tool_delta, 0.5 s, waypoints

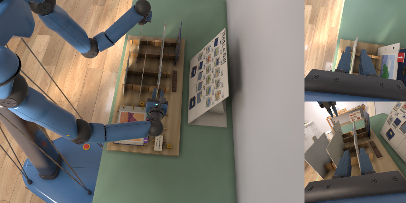R 31 1261 922, 7 17 98, 99 11 -9, 24. L -52 1197 1353, -5 83 55, 99 12 -9, 24. Base. Camera 1399, 0 82 57, 100 0 0

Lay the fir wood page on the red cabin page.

R498501552500500500500 L500500500 B500500500
